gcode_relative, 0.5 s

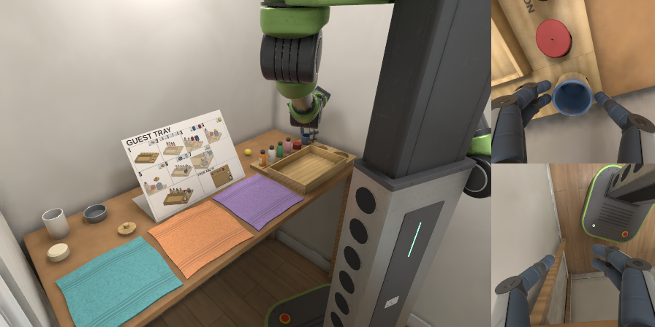R 168 -298 -13, 0 0 -100, -34 94 0, 55, tips 0 -37 146, 12 36 147, -12 36 147. L 617 -212 55, 0 0 -100, 100 -2 0, 65, tips 0 42 145, 12 -40 146, -12 -40 147. Base. Camera -519 574 677, 81 -32 -50, -38 -93 -2

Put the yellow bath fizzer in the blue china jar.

T2 G91 G1 X-0.3 Y-0.1 Z27.1 A0.0 B0.0 C0.0 S65.9
